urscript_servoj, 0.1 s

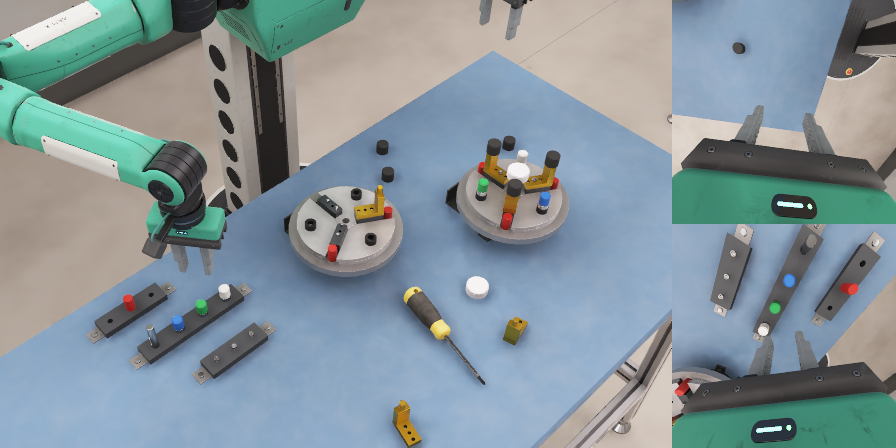R joints 80 92 -84 117 -91 87 -104, 425 -508 98, 1 0 -100, -76 -64 -1, 32. L joints 112 61 -98 135 -75 90 -16, 394 237 198, 0 0 -100, -100 0 0, 56. Torso joints 616. Base. Camera 1193 -872 1116, -50 43 -75, 66 75 0
servoj([1.4031, 1.5979, -1.4585, 2.0464, -1.5929, 1.5111, -1.8213]) # right
rq_move(182) # right
servoj([1.9480, 1.0571, -1.7162, 2.3625, -1.3159, 1.5679, -0.2757]) # left
rq_move(126) # left
set_torso([0.616])
set_base([0.000, 0.000, 0.0000])

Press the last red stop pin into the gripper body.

servoj([1.4300, 1.7154, -1.5165, 2.0113, -1.5918, 1.4852, -2.0168]) # right
servoj([1.9481, 1.0559, -1.7163, 2.3611, -1.3158, 1.5687, -0.2761]) # left
set_base([0.000, 0.000, -0.0001])
